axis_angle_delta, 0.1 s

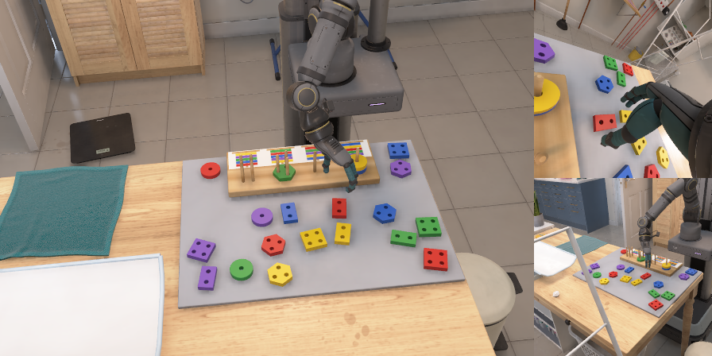R 477 -47 847, -1 0 -100, 80 61 -1, 66, tips 13 0 104, 18 79 105, 3 78 105. Base. Camera 1427 -249 1813, -71 3 -70, 9 99 -5

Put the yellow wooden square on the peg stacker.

position: 4.6 -3.1 -1.6; rotation: -0.03 -0.04 -1.00 11.0; thumb: 0.0 0.0 0.0; index: 0.0 0.0 0.0; middle: 0.0 0.0 0.0
base: 0.0 0.0 0.0
